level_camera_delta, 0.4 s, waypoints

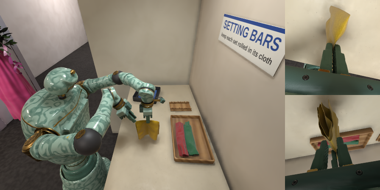R -83 588 604, 54 84 -1, 2 -1 100, 19. L 0 603 599, -1 100 0, -1 0 -100, 4. Base. Camera 786, -3 57 82, 100 5 0

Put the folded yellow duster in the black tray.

R490477474498496502508 L500500500500500500497 B500500500
